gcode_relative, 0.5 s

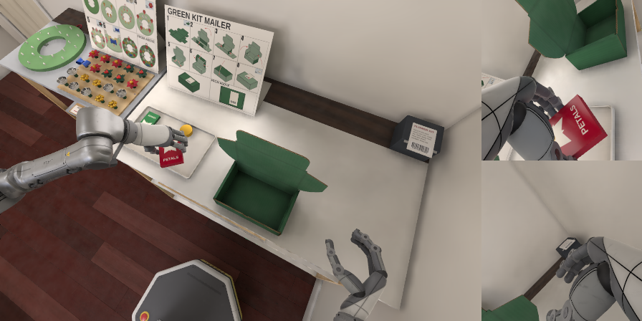R 553 -347 189, 72 64 -28, 67 -74 0, 50, tips 13 18 134, 25 84 135, 7 84 135, -12 84 131. L 590 213 100, 11 9 -99, -63 78 0, 69, tips 12 -9 134, 25 -94 136, 6 -94 135, -11 -94 131. Base. Camera 423 -171 728, 35 23 -91, 46 -89 -4

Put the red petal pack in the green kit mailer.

T2 G91 G1 X-9.5 Y-39.2 Z10.3 A-0.1 B0.3 C-20.2 S54.3
